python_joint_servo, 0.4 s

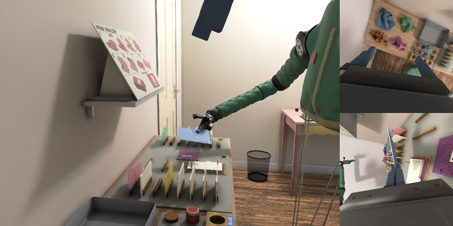R joints -15 68 -15 110 -33 36 -38, 579 -385 167, 43 86 -26, 30 -41 -86, 1. L joints 33 110 -29 104 105 -70 7, 586 761 605, 36 2 -93, 4 -100 0, 110. Torso joints 870. Base. Camera 599 1050 573, 9 -97 -21, -100 -9 -1
right.servo_j([-0.254, 1.181, -0.265, 1.922, -0.570, 0.627, -0.671])
right.gripper.move(0.001)
left.servo_j([0.572, 1.927, -0.504, 1.821, 1.836, -1.216, 0.120])
left.gripper.move(0.110)
torso.move(0.870)
base.move(0.000, 0.000, 0.000)

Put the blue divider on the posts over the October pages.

right.servo_j([-0.383, 1.062, -0.256, 2.032, -0.492, 0.401, -0.611])
right.gripper.move(0.000)
left.servo_j([0.570, 1.925, -0.502, 1.821, 1.835, -1.217, 0.121])
